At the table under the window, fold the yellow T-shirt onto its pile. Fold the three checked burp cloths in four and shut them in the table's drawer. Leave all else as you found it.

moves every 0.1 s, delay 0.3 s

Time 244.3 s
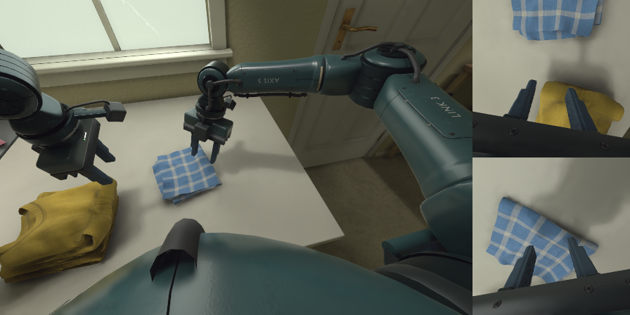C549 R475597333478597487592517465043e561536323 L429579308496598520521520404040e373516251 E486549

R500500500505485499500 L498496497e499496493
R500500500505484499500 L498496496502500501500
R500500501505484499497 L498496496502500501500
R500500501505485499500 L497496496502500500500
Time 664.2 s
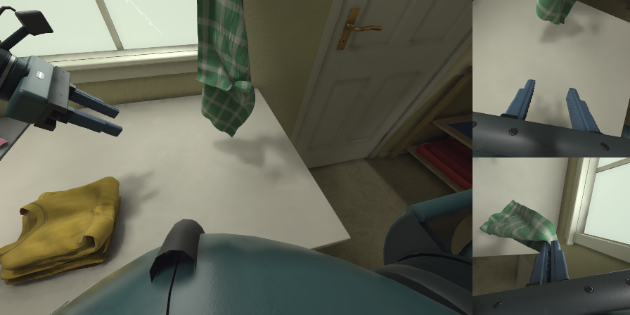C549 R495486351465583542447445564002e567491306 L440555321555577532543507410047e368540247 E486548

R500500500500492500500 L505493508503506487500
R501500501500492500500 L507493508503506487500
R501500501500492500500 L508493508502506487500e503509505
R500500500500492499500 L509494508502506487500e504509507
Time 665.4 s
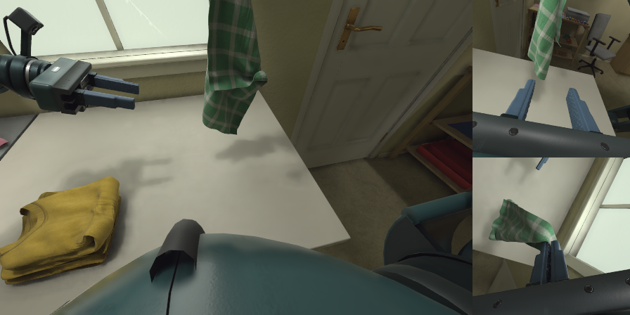C549 R496486351453584527427446542002e566494308 L450547331594530517518499402047e373554254 E486548

R500500500500495500500 L510498504502503493500
R500500500500496500500 L507498503501503495500
L504499501
hold
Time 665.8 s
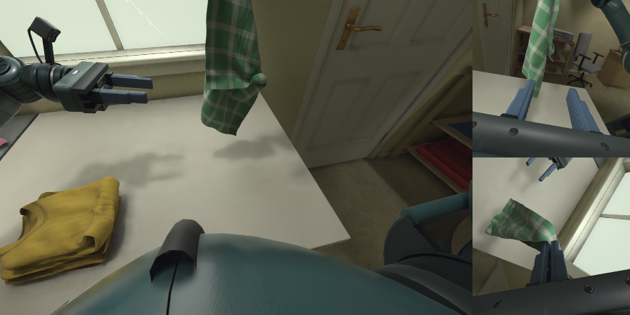C549 R496486351451585522423447534002e565494309 L456545334598514511511500401047e378561260 E486548

hold
hold
hold
hold
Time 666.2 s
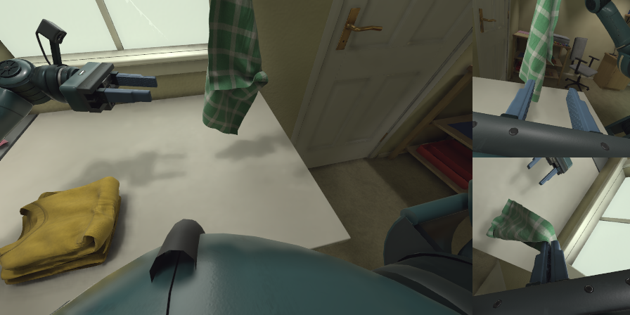C549 R496486352451585521422447532002e565495309 L457545334599511509509500400047e380563261 E486548

hold
hold
hold
hold
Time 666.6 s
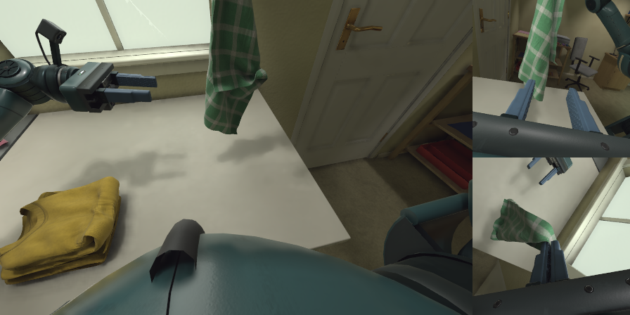C549 R496486352451585521422447532002e565495309 L457545334599511509509500400047e380563261 E486548

hold
hold
hold
L500500499
hold
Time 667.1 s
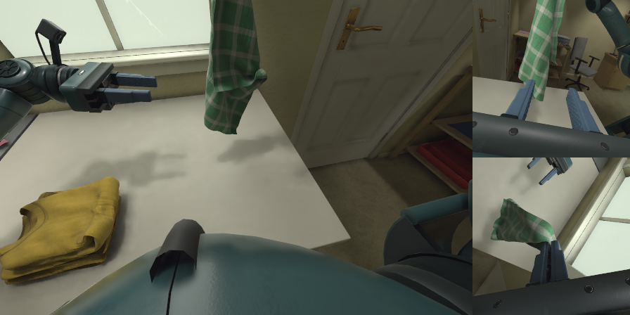C549 R496486352451585521422447532002e565495309 L457545334599511509509500400047e380563261 E486548

hold
hold
hold
hold
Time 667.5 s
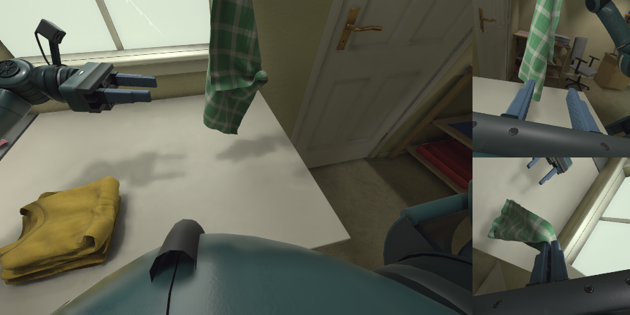C549 R496486352451585521422447532002e565495309 L457545334599511509509500400047e380563261 E486548

hold
L505499496500497499482
L510498491500494499500
L515498487500491500500
L519498487500489500500e488494482
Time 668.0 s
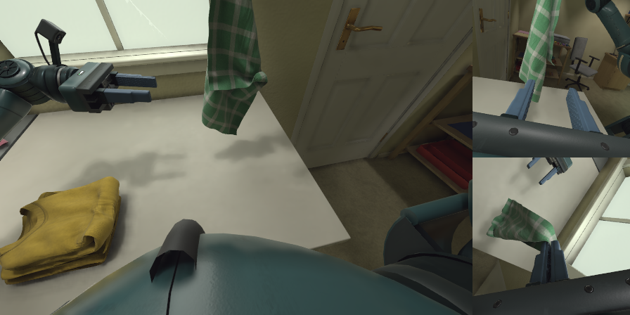C549 R496486352451585521422447532002e565495309 L457545334599511509509500400047e380563261 E486548

L521498489500488500500e489492484
L520498493500487500500
L519498498500488500500
L518498502500490500500
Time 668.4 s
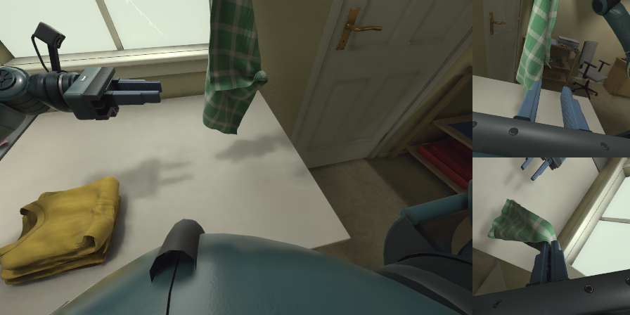C549 R496487352451585521422447532002e565495309 L463544329597510521521500402029e376562255 E486548

L518499506500494500500
L519500507
L519501508
L517501508
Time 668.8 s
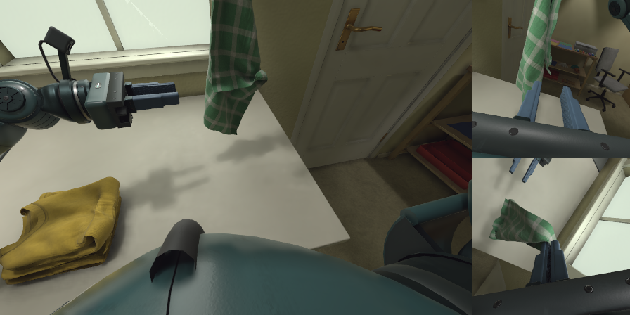C549 R496487352451585521422447532002e565495309 L472544328592510537537500407029e373559253 E486548

L514501506
L510501505
hold
hold
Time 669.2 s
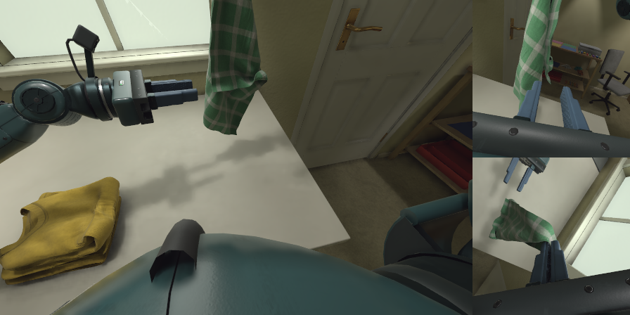C549 R496487352451585521422447532002e565495309 L479544331592510539539500408029e376557259 E486548

hold
hold
L502501501
L504501502500499500500
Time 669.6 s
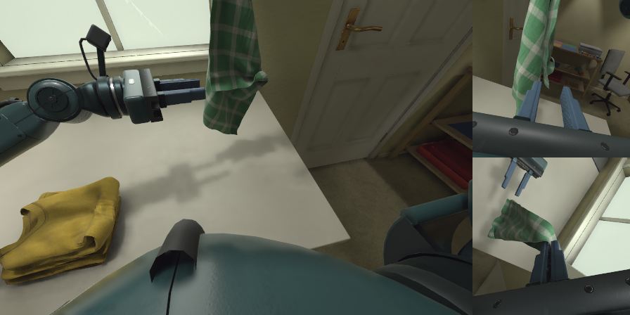C549 R496487352451585521422447532002e565495309 L482544332592510539539500408029e378557262 E486548

L506501502e502495505
L508501502e502494506
L509501503
L508500504
L508500503
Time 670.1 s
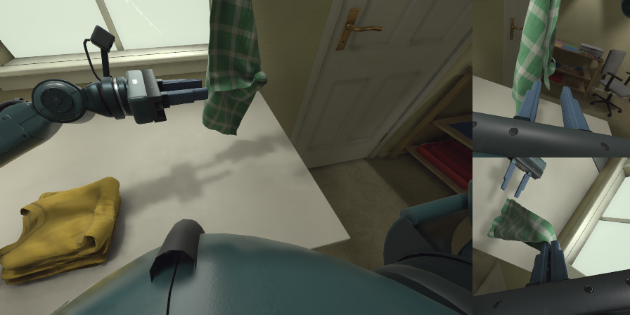C549 R496487352451585521422447533002e565495309 L483544333591510540540500408029e378556263 E486548

L508500503
L508500502
L509500500
L509500498
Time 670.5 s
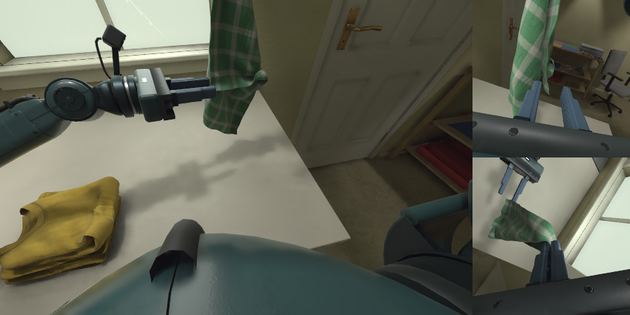C549 R496486352451585521422447532002e565495309 L487544334591510540540500408029e380555266 E486548

L509500498
L508500499
L507500499
L505500500
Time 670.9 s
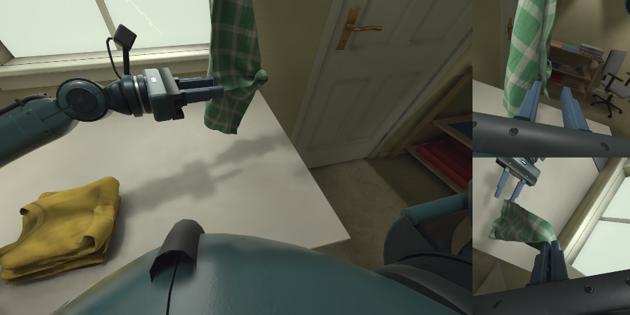C549 R496486352451585521422447532002e565495309 L491545334591510540540500408029e381553268 E486548

L504500500
hold
hold
hold
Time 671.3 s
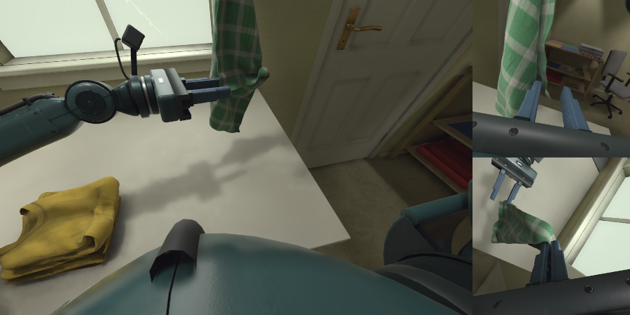C549 R496486352451585521422447532002e565495309 L494545334591510540540500408029e383551270 E486548

hold
hold
hold
hold
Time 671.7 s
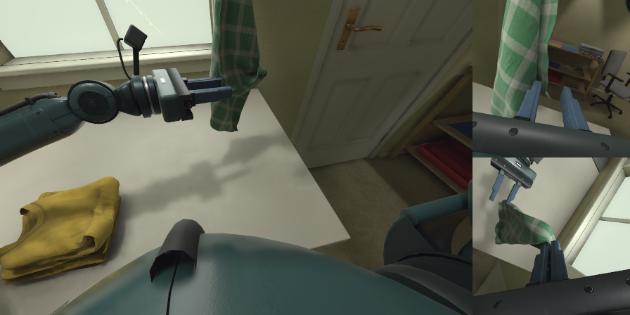C549 R496486352451585521422447532002e565495309 L494545334591510540540500408029e383551270 E486548

hold
hold
hold
hold
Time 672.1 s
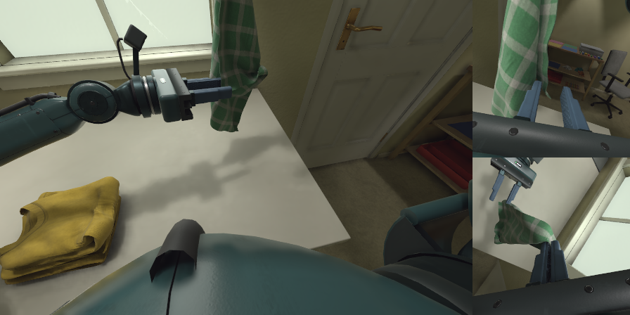C549 R496486352451585521422447532002e565495309 L494545334591510540540500408029e383551270 E486548

hold
L499499503501498500500
L498499506500495501500
L499500509500493501500e497468502
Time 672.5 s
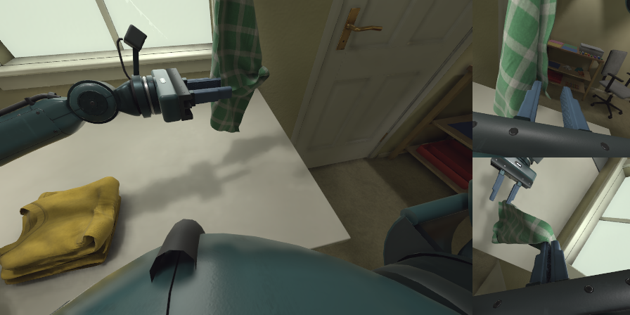C549 R496486352451585521422447532002e565495309 L494545334591510540540500408029e383551270 E486548

L501499507500493500500e499470502
L504499504500496500500e502497503
L504498505500496500500e507523505
L502500506500495500500e507529504
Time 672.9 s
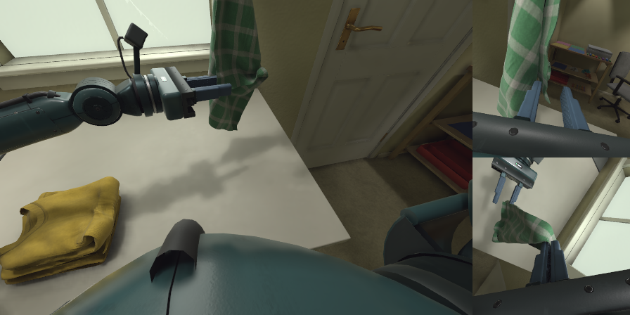C549 R496487352451585521422447532002e565495309 L494545337587511548548501412029e382541271 E486548

L502500505500496499500e505523502
Le503513501
L500500501500499500500
hold
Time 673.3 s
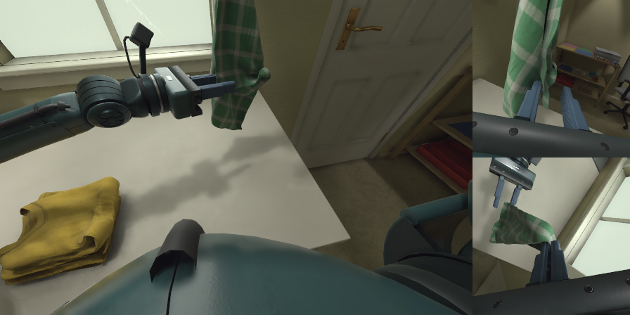C549 R496487352451585521422447533002e565495309 L495544338585511552552501415029e384547272 E486548

hold
hold
hold
hold
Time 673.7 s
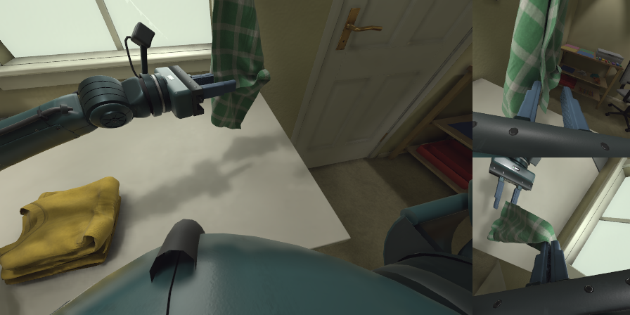C549 R496486352451585521422447532002e565495309 L495544339584510553553500415029e385551273 E486548

hold
hold
hold
hold
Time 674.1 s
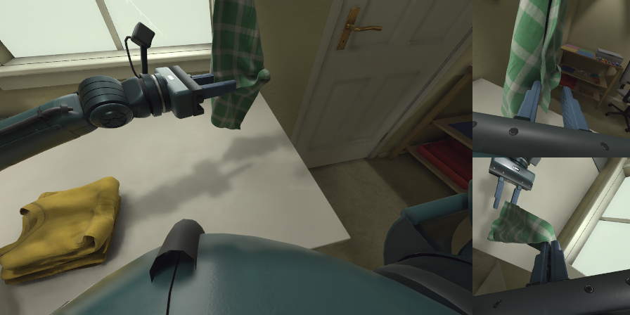C549 R496486352451585521422447532002e565495309 L495544339584510553553500415029e385551273 E486548

hold
hold
hold
L500500500500500500493
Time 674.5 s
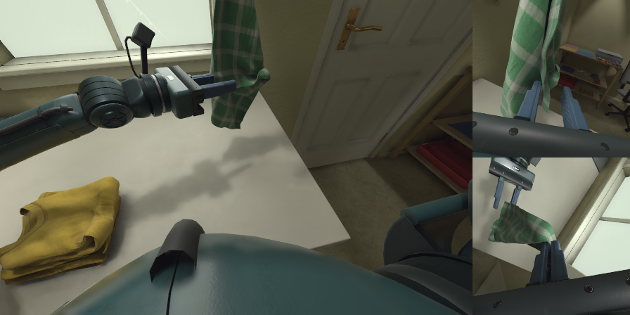C549 R496486352451585521422447532002e565495309 L495544339584510553553500415029e385551273 E486548

hold
L500500500500500500493
L500500500500500500493
hold
L500500500500500500494
hold
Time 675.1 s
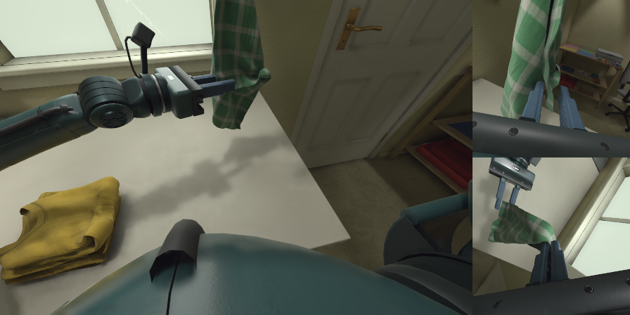C549 R496486352451585521422447532002e565495309 L495544339584510553553500415018e385551273 E486548

L500500500500500500497
hold
L500500500500500500497
hold
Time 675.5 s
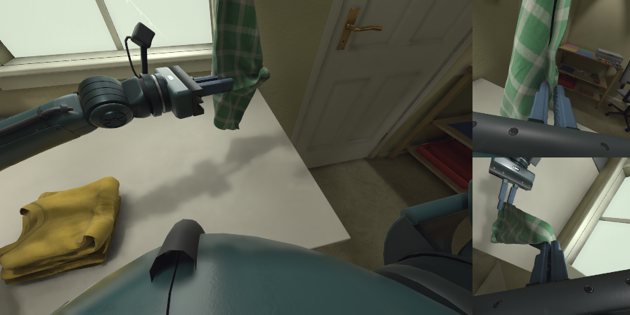C549 R496486352451585521422447532002e565495309 L495544339584510553553500415009e385551273 E486548

hold
hold
hold
hold
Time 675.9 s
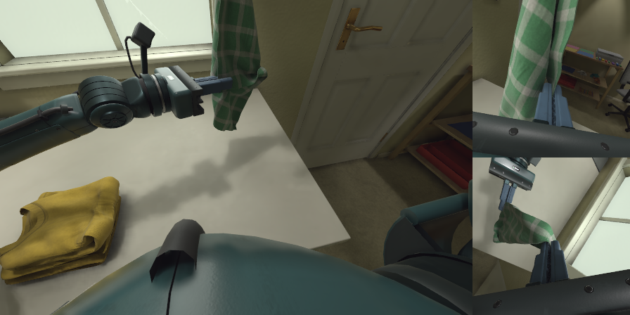C549 R496486352451585521422447532002e565495309 L495544339584510553553500415002e385551273 E486548

hold
hold
hold
hold
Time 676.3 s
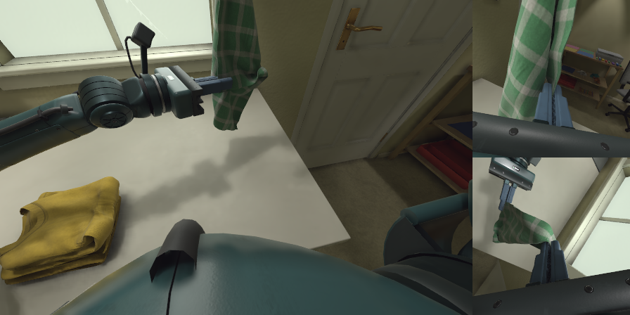C549 R496486352451585521422447532002e565495309 L495544339584510553553500415002e385551273 E486548

hold
R500500501500502500500 L499500499499503503500e498482501
R501500501500504500500 L496498500498505505500
R501500502500505500500 L492496501497506506500e493466497
R501500503500505500500 L491496501497506506500e497483498
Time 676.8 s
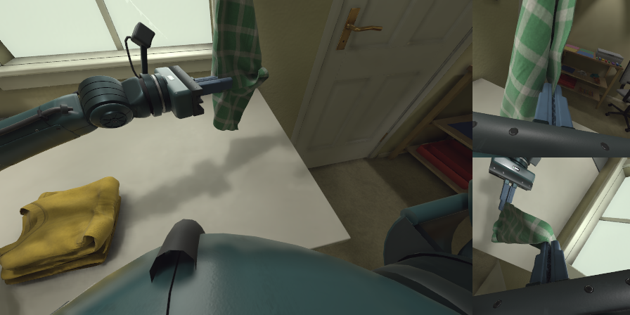C549 R496486352451585521422447532002e565495309 L495544339584510553553500415002e385551273 E486548

R501501503500506500500 L492496500496507506500e500499500
R502502504500507500500 L491495500496509507500
R503503505500508500500 L489494499496510509500
R503503506500508500500 L487493500497509511500
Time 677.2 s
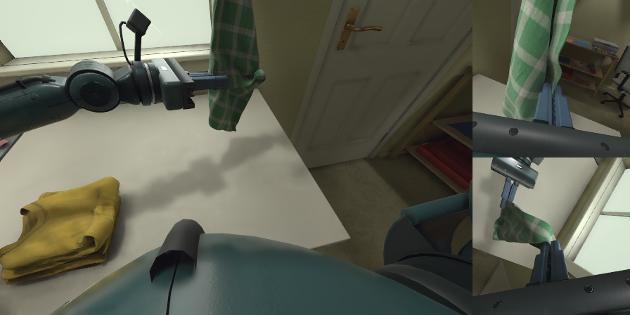C549 R496487352452585524424447538002e565494309 L493543339587519546546501411002e383540272 E486548

R503503506500509500500 L485492502498507512500
R503504507500509500500 L482491504500504513500
R503505509500509500500 L479490505502501515500
R504506510500509500500 L477489505503500516500
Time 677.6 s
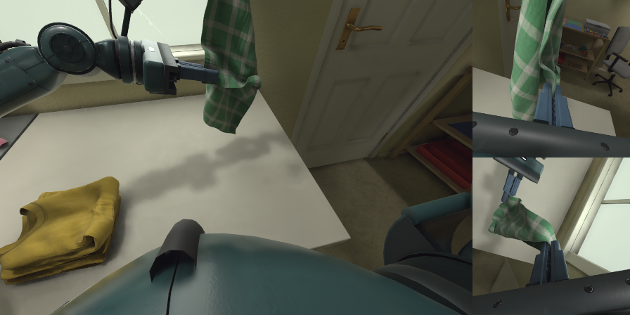C549 R497487354455585529429447546002e566494309 L488540339589532533535502406002e384541273 E486548

R505507511500510500500 L476489506503500515500e500475497
R505508512500510500500 L475489507503500515500
R504509512500509500500 L475488508504499515500
R504509512500509500500 L476487508504499516500
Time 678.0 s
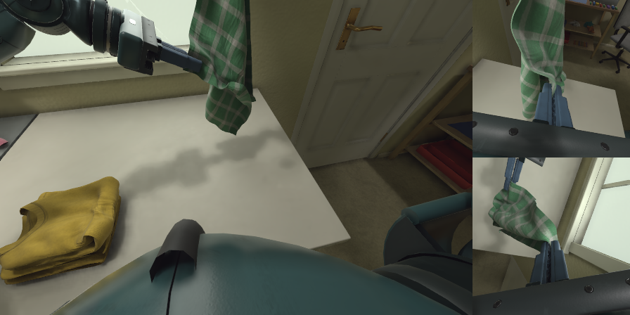C549 R498489358460585535436447555002e567495309 L480536341581550531530510405002e385533273 E486548

R505509512500510500500 L477486509503500516500
R505508512500510500500 L478487510503500515500
R504508512500509500500 L480487511503500515500
R503509512500509500500 L482487512503498515500
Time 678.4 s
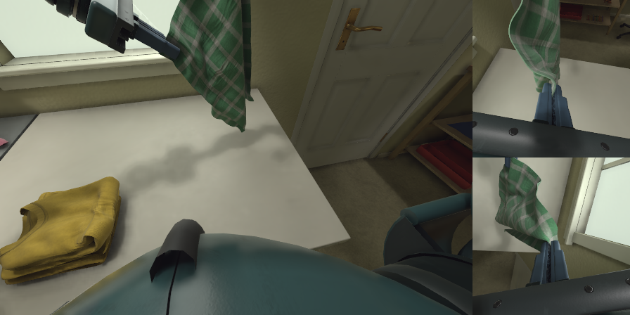C549 R500493363465585540444447563002e568496309 L469531344568564535527522406002e385523272 E486548

R503509512500509500500 L483487513503496515500
R503509511500509500500 L483487514503494515500
R502509511500509500500 L482486514502494514500
R502509512500508500500 L482486514502494514500e517478503
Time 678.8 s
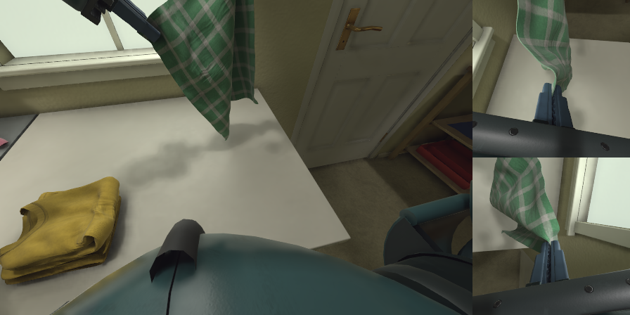C549 R502497368471585544453447571002e567497310 L460525349552576538522531408002e390515274 E486548

R502509512500508500500 L483485514503494515500e518478502
R502509511500509500500 L484484515503494515500e520480503
R501510511500509500500 L484485516502494514500e522483505
R501510512500509500500 L484485516502494514500
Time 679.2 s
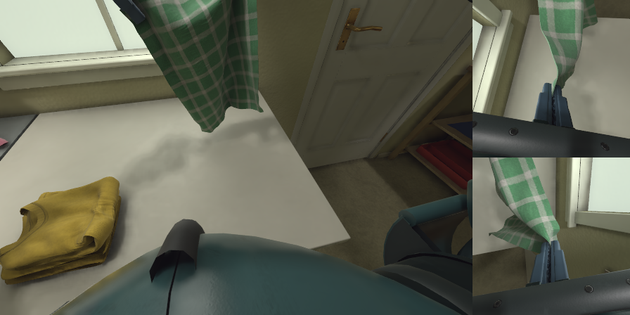C549 R503501373477585547462447576002e566498311 L453520355532584544523539411002e396507275 E486548

R501511513500508500500 L485484516503495515500
R501509511500507500500 L487485515503495513500
R501508509500507500500 L489487514502495511500
R501506507500506500500 L492490511501496509500
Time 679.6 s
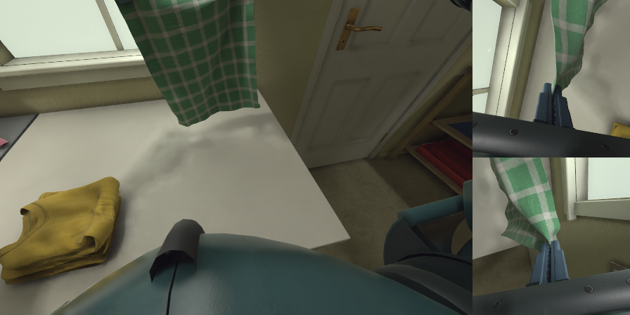C549 R504505378483585550473447580002e564499312 L446513361510587549521546414002e406499277 E486548

R500505505500504500500 L495492508501498507500
R500502503 L497496504501499504500
L498499501
hold
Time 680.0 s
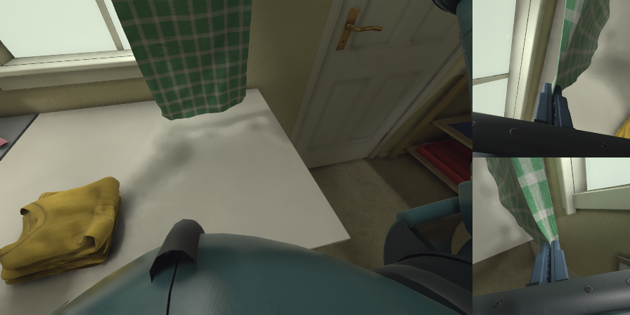C549 R504509382488585551481447583002e562500313 L442508367492586551519551416002e416495279 E486548

hold
hold
hold
hold
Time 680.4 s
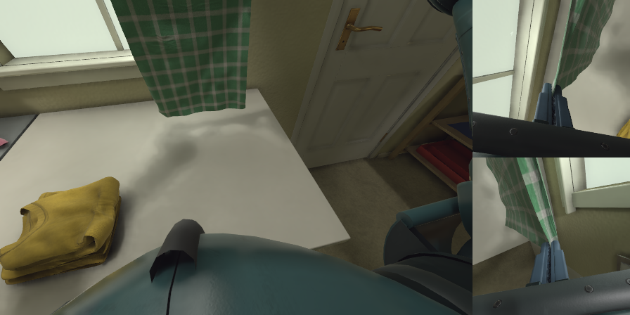C549 R504509383489585551482447583002e561500313 L441507368489585552518553417002e418494280 E486548

hold
hold
hold
hold
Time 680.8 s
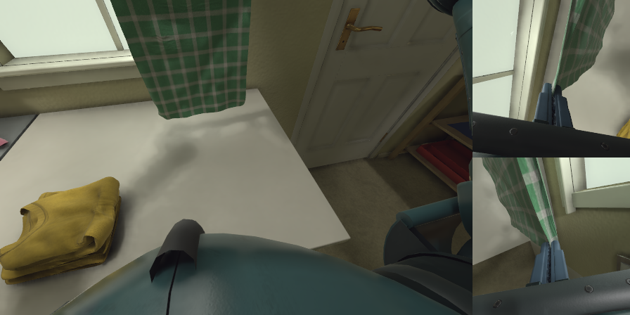C549 R504509383489585551482447583002e561500313 L441507368489585552518553417002e417494280 E486548

hold
hold
hold
hold
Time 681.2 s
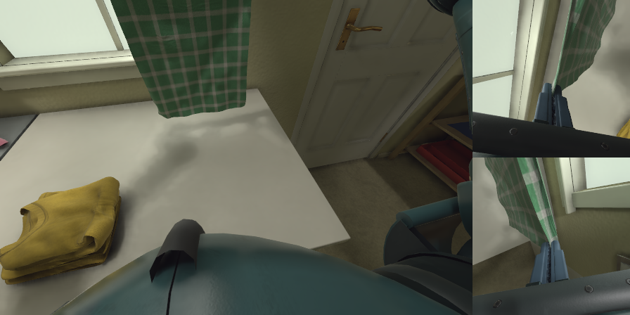C549 R504509383489585551482447583002e561500313 L441507368489585552518553417002e417494280 E486548

hold
hold
hold
hold
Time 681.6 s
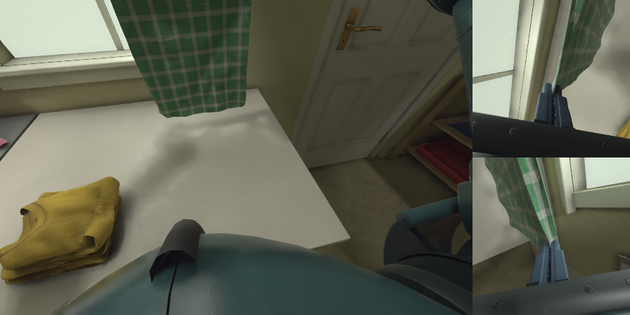C549 R504509383489585551482447583002e561500313 L441507368489585552518553417002e417494280 E486548

hold
hold
hold
hold
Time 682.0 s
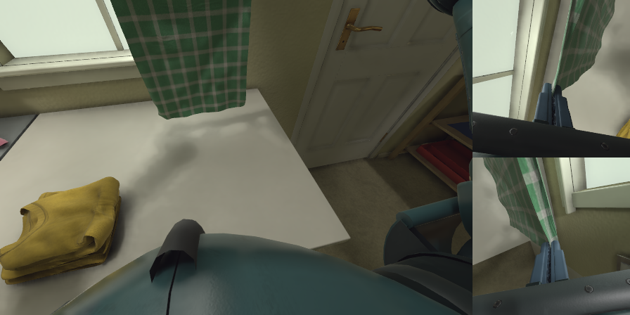C549 R504509383489585551482447583002e561500313 L441507368489585552518553417002e417494280 E486548

hold
hold
hold
R500508504 L499508504
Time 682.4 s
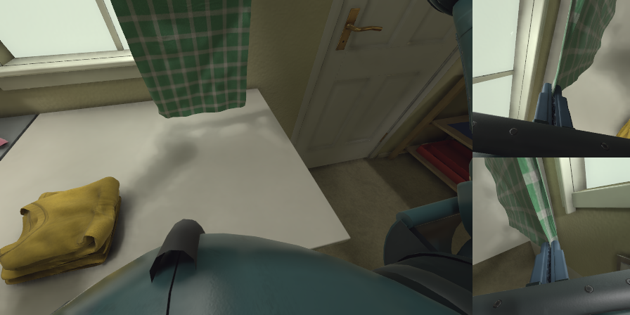C549 R504509383489585551482447583002e561500313 L441507368489585552518553417002e417494280 E486548

R499516507 L499516508
R498525509500501500500 L499525510
R498528507 L499529508
R499529504 L500530504e487510500
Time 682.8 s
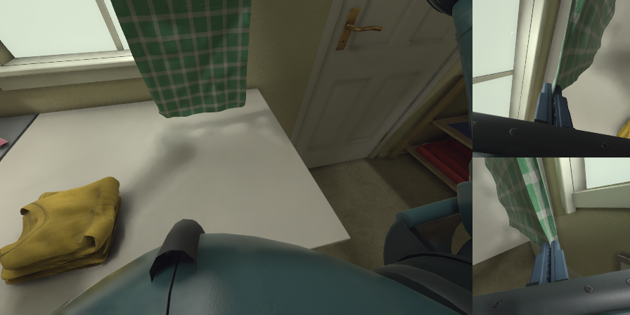C549 R504510384489585551482447583002e561500313 L441508369489585552518553417002e417495280 E486548

R500528501 L500528501
R501527495e515509501 L502526495500500499500
R503525488499500500500 L503526488499500499500
R504524480498500500500 L504524481
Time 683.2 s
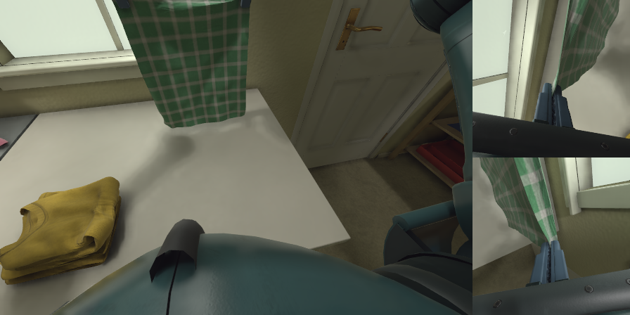C549 R503521386489585552482447583002e564506316 L440519372489585552518553417002e414500282 E486548

R505523475 L506522476498500500500
R506521473498500500500 L507521473498500499500
R506520473497500499500 L507520473497500499500e484501490
R506520474496500499500 L506519474496500499500
